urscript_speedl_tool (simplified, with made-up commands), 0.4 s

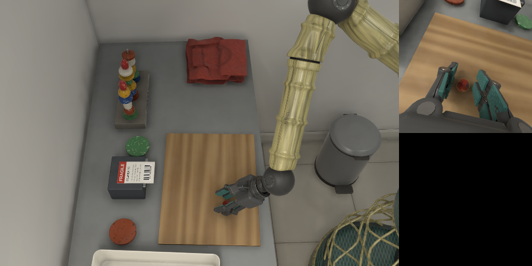R 67 1194 520, -61 79 6, 10 0 99, 44. Base. Camera 1234, -1 84 55, 100 1 0

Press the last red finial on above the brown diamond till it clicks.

speedl(in_tool([0.001, -0.002, 0.000, 0.00, 0.00, 0.00]), a=5)
rq_move(218)
set_base([0.000, 0.000, 0.000])
